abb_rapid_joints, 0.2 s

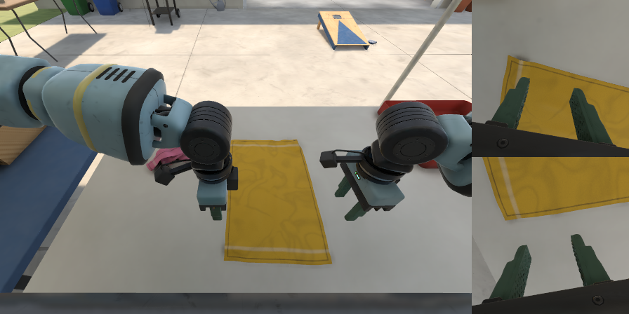R joints 113 60 -90 129 90 -90 -22, 382 -250 132, -5 0 -100, 100 2 -5, 48. L joints 129 20 -106 115 99 -75 3, 383 41 133, -6 0 -100, 100 1 -6, 48. Torso joints 407. Base. Head 0 50. Camera 190 0 528, 64 0 -77, 0 -100 0
T_ROB_R: MoveAbsJ [113.0,60.2,-89.7,129.0,89.8,-90.1,-22.1], vmax, fine, tool0;
T_ROB_R: g_MoveTo 48.0;
T_ROB_L: MoveAbsJ [128.7,20.1,-105.9,115.5,98.8,-74.6,2.7], vmax, fine, tool0;
T_ROB_L: g_MoveTo 48.3;
Set_torso [407.3];
Set_base [0.0,0.0,0.0];
Set_head [0.0,50.0];

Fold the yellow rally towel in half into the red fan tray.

T_ROB_R: MoveAbsJ [113.1,60.3,-89.5,128.0,89.7,-90.2,-23.1], vmax, fine, tool0;
T_ROB_L: MoveAbsJ [128.8,20.3,-105.8,114.7,98.8,-74.9,1.8], vmax, fine, tool0;
Set_base [0.0,-0.1,0.0];
